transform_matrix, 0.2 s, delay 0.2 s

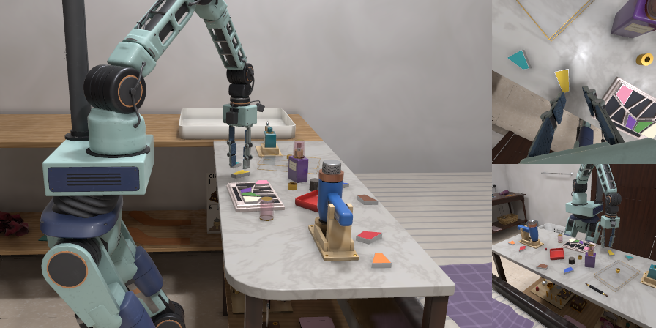R 352 407 62, 0 -2 -100, 74 -67 2, 43. Base. Camera 224 -1266 537, 8 96 -28, 100 -8 2
matrix: 0.670 0.742 0.004 0.352 0.742 -0.670 -0.019 0.407 -0.012 0.015 -1.000 0.062; gripper: 0.043
base: 0.000 0.000 0.000

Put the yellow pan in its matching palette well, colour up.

matrix: 0.739 0.673 0.005 0.352 0.673 -0.739 -0.008 0.434 -0.002 0.009 -1.000 0.049
